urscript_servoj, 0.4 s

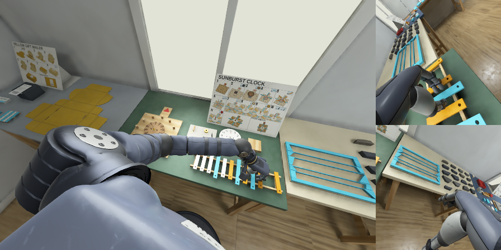R joints -34 47 50 125 64 -78 0, 351 -481 242, 0 0 -100, 100 0 0, 96, tips 15 -12 123, 21 106 124, 4 106 125, -13 107 122, -28 104 102. L joints 34 16 -60 85 47 -52 -17, 478 -57 34, 2 -5 -100, -38 92 -5, 20, tips 15 -30 124, 24 -64 125, 7 -64 126, -10 -40 66, -22 -39 59. Torso joints 789. Base. Head 39 52. Camera 109 48 704, 48 39 -78, 63 -78 0
servoj([-0.5884, 0.8198, 0.8787, 2.1895, 1.1219, -1.3602, -0.0045]) # right
rq_move(0) # right
set_thumb([0.015, -0.012, 0.123]) # right
set_index([0.021, 0.106, 0.124]) # right
set_middle([0.004, 0.106, 0.125]) # right
set_ring([-0.013, 0.107, 0.122]) # right
set_little([-0.028, 0.104, 0.102]) # right
servoj([0.5866, 0.2787, -1.0512, 1.4901, 0.8283, -0.9076, -0.3000]) # left
rq_move(203) # left
set_thumb([0.015, -0.030, 0.124]) # left
set_index([0.024, -0.064, 0.125]) # left
set_middle([0.007, -0.064, 0.126]) # left
set_ring([-0.010, -0.040, 0.066]) # left
set_little([-0.022, -0.039, 0.059]) # left
set_torso([0.789])
set_base([0.000, 0.000, 0.0000])
set_head([0.6823, 0.8994])

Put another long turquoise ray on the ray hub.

servoj([0.5787, 0.2661, -1.0570, 1.4544, 0.8268, -0.8796, -0.3186]) # left
rq_move(204) # left
set_thumb([0.015, -0.030, 0.125]) # left
set_index([0.024, -0.064, 0.126]) # left
set_little([-0.021, -0.039, 0.059]) # left
set_base([0.000, 0.000, 0.0006])
